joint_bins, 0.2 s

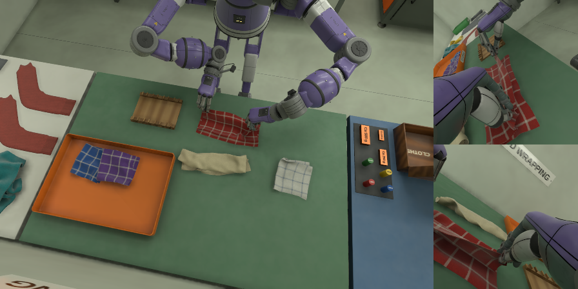R joints 107 28 -122 133 -1 -108 120, 447 -69 62, 48 -6 -87, 87 -9 49, 0, tips 14 43 126, 23 52 126, 3 50 127, -12 47 121. L joints 98 54 -83 98 107 -58 -57, 474 146 55, 0 0 -100, 0 100 0, 0, tips 15 -42 123, 21 -55 125, 4 -53 124, -13 -49 122. Torso joints 401. Base. Camera 972 54 971, -38 -5 -93, -18 98 2

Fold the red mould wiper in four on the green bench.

115 123 118 122 105 118 134 2 128 128 128 128 128 128 128 128 128 128 128 128 127 130 120 131 128 137 126 0 128 128 128 128 128 128 128 128 128 128 128 128 128 128 128 128
